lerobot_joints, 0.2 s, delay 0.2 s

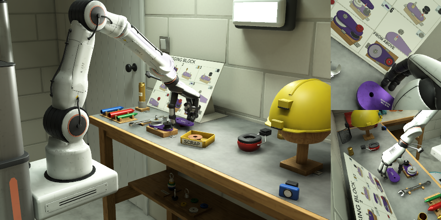R joints -7 12 113 -25 22 21, 660 68 36, -1 0 -100, 100 -6 -1, 76, tips 22 17 177, 34 115 178, 9 115 178, -14 57 94, -30 55 85. Torso joints 457. Base. Camera -511 -1127 533, 64 72 -26, 74 -67 -1
{"j1.pos": -6.8, "j2.pos": 12.2, "j3.pos": 113.4, "j4.pos": -25.0, "j5.pos": 22.3, "j6.pos": 20.8, "grip.pos": 56, "thumb_x.pos": 21.6, "thumb_y.pos": 17.5, "thumb_z.pos": 177.0, "index_x.pos": 33.6, "index_y.pos": 114.9, "index_z.pos": 178.4, "middle_x.pos": 9.1, "middle_y.pos": 115.5, "middle_z.pos": 178.1, "ring_x.pos": -14.4, "ring_y.pos": 57.1, "ring_z.pos": 94.0, "little_x.pos": -30.1, "little_y.pos": 55.4, "little_z.pos": 84.6, "t1.pos": 457.1, "forward.pos": 0.0, "left.pos": 0.0, "turn_left.pos": 0.0}

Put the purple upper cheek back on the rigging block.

{"j1.pos": -6.8, "j2.pos": 12.7, "j3.pos": 113.7, "j4.pos": -25.8, "j5.pos": 21.2, "j6.pos": 22.2, "grip.pos": 56, "thumb_x.pos": 21.7, "thumb_y.pos": 17.6, "thumb_z.pos": 177.0, "index_x.pos": 33.6, "index_y.pos": 115.0, "index_z.pos": 178.4, "middle_x.pos": 9.1, "middle_y.pos": 115.6, "middle_z.pos": 178.0, "ring_x.pos": -14.4, "ring_y.pos": 57.1, "ring_z.pos": 93.1, "little_x.pos": -30.5, "little_y.pos": 55.2, "little_z.pos": 84.9, "t1.pos": 457.2, "forward.pos": -0.1, "left.pos": -0.1, "turn_left.pos": 0.0}
